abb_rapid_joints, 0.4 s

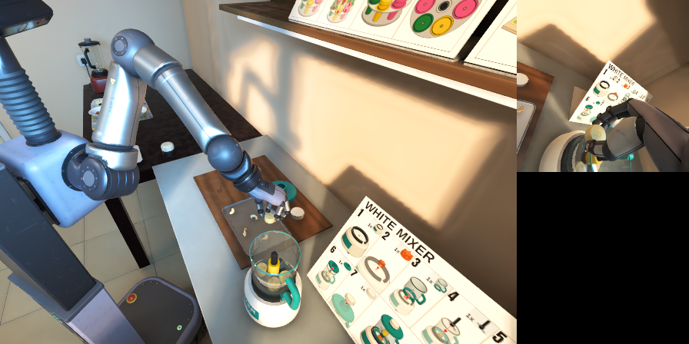R joints 149 -1 -84 129 82 -31 -67, 201 -517 261, 1 1 -100, 30 -96 0, 20, tips 12 18 105, 21 50 106, 6 52 105, -8 36 47. Torso joints 755. Base. Camera -191 -677 726, 70 35 -62, 44 -90 -1
MoveAbsJ [149.1,-1.1,-83.9,129.3,81.6,-30.9,-67.3], vmax, fine, tool0;
g_MoveTo 20.2;
Set_thumb [11.7,18.1,105.0];
Set_index [21.0,49.9,105.7];
Set_middle [5.9,52.0,105.3];
Set_ring [-8.1,35.9,46.9];
Set_torso [754.9];
Set_base [0.0,0.0,0.0];

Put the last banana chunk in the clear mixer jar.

MoveAbsJ [150.9,10.0,-85.1,125.8,90.4,-24.6,-75.0], vmax, fine, tool0;
g_MoveTo 5.3;
Set_thumb [13.3,32.5,101.9];
Set_index [19.1,41.8,103.0];
Set_middle [5.4,45.5,102.6];
Set_ring [-8.1,35.1,47.5];
